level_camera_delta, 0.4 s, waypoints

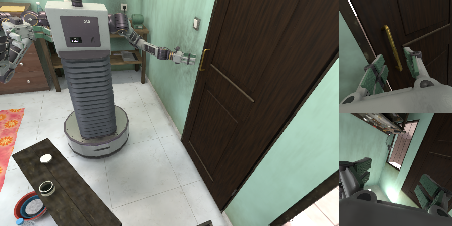R -502 321 767, 87 7 -48, 48 4 88, 112. L 244 558 1306, 99 0 -16, -16 1 -99, 52. Camera 1562, 8 64 76, 99 -12 0

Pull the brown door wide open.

R501500500 L578494488499500499484
